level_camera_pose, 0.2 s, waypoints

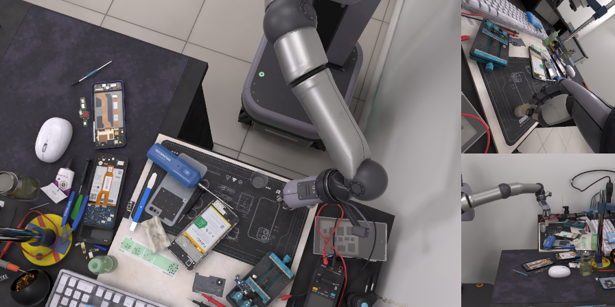R 124 846 100, 0 100 0, -100 0 -5, 6, tips 13 28 104, 19 46 105, 5 47 105, -8 34 51. Camera 912, -1 97 24, 100 1 0
R531711275500600500400500495006t500500500i500500500m500500500r500500500

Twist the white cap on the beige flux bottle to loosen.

R531712275500600500403500475000t500507498i499496499m500496498r500500498
